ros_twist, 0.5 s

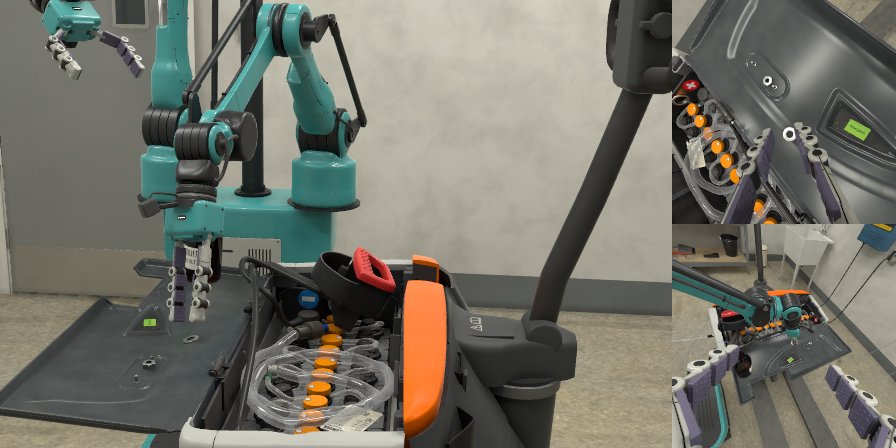R 535 -139 381, 45 63 -63, 83 -56 3, 116. L 766 48 52, 39 0 -92, -50 -84 -21, 30. Camera 1949 371 502, -96 -8 -25, -9 100 2

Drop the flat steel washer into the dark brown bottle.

right_twist: {linear: {x: 0.000, y: 0.000, z: 0.000}, angular: {x: 0.00, y: 0.00, z: 0.00}}
right_gripper: {position: 0.116}
left_twist: {linear: {x: 0.003, y: -0.003, z: -0.038}, angular: {x: 0.00, y: 0.00, z: -0.02}}
left_gripper: {position: 0.030}
